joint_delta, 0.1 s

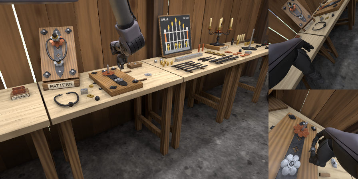R joints 10 27 69 22 -41 7, 524 -516 929, 6 -1 -100, 97 -25 6, 5, tips 15 31 108, 22 58 110, 5 45 63, -12 43 55, -28 40 51. L joints -55 1 137 22 -51 -37, 160 220 974, 0 0 -100, -88 48 0, 96, tips 15 12 123, 26 -105 124, 5 -106 125, -16 -106 122, -40 -102 103. Torso joints 663. Base. Camera -537 14 1323, 77 -47 -43, -53 -85 -3

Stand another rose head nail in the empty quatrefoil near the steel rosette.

R485498519491497513495t504514494i499487492m500500501r500499501l500500500 L499501500500501500500 B500500500
